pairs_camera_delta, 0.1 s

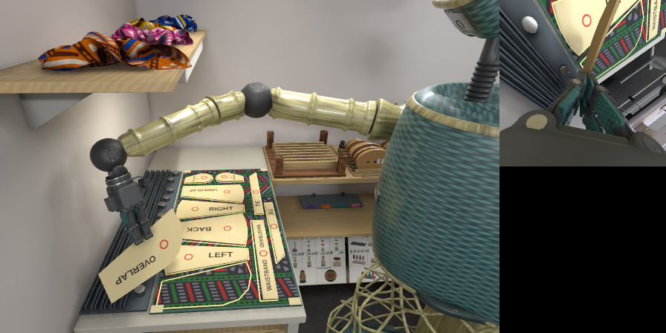R -295 187 827, 29 94 20, 69 -6 -72, 2. Base. Camera 1490, 1 -88 -47

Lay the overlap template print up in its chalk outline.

position x=+40 y=+11 z=+5 rotation rx=-6.5 ry=+13.4 rz=+0.7 grip=-2 | base forward=+0 left=+0 turn_left=+0.0
